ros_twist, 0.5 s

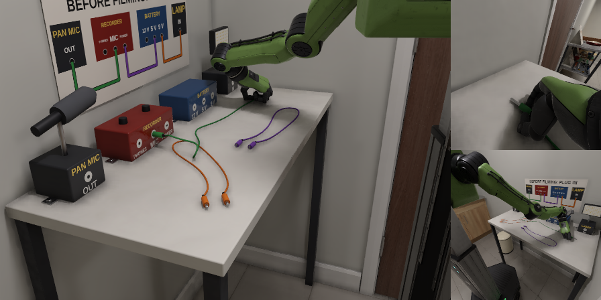R 329 -637 -4, 4 -44 -90, -100 -9 -1, 5, tips 18 32 106, 18 60 107, 6 44 74, -10 40 66. Base. Camera 249 707 419, 13 -90 -41, -99 -13 -2

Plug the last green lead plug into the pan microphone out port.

twist: {linear: {x: 0.000, y: 0.000, z: 0.000}, angular: {x: 0.00, y: 0.00, z: 0.00}}
gripper: {position: 0.000}
thumb: {thumb_x: 0.002, thumb_y: 0.013, thumb_z: -0.009}
index: {index_x: 0.003, index_y: -0.010, index_z: -0.009}
middle: {middle_x: 0.000, middle_y: 0.001, middle_z: -0.009}
ring: {ring_x: 0.000, ring_y: 0.000, ring_z: -0.009}
cmd_vel: {linear: {x: 0.000, y: 0.000}, angular: {z: 0.000}}
